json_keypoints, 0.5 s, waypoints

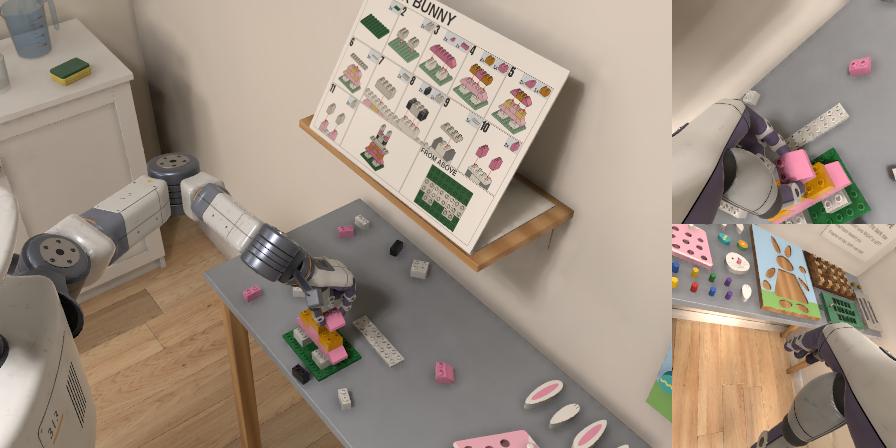R 444 -239 1027, 0 0 -100, 100 0 0, 96, tips 15 -12 123, 21 106 124, 4 106 125, -13 107 122, -28 104 102. L 498 301 919, 1 0 -100, -87 -49 -1, 16, tips 15 -24 124, 15 -64 126, 7 -45 63, -10 -42 56, -22 -42 51. Base. Camera 449 -612 1944, 4 75 -66, 100 -6 0
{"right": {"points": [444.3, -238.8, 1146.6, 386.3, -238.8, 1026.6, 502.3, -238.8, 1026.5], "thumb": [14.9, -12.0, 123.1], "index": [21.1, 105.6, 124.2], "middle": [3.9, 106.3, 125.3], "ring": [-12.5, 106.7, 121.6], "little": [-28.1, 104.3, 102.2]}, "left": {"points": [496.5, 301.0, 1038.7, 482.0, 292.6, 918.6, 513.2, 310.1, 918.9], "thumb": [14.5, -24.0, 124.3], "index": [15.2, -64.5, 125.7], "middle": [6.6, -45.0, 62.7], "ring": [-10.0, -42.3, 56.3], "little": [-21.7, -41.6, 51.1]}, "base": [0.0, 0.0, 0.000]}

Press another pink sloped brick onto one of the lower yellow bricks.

{"right": {"points": [444.1, -238.3, 1146.8, 386.1, -238.3, 1026.8, 502.1, -238.3, 1026.7]}, "left": {"points": [494.2, 294.8, 1031.7, 485.2, 290.0, 911.7, 503.0, 300.3, 911.7], "thumb": [16.6, -48.3, 117.4], "index": [19.0, -41.4, 117.5], "middle": [6.6, -45.2, 62.5], "ring": [-10.4, -41.8, 56.7], "little": [-21.4, -41.8, 51.2]}, "base": [0.0, -0.1, 0.000]}
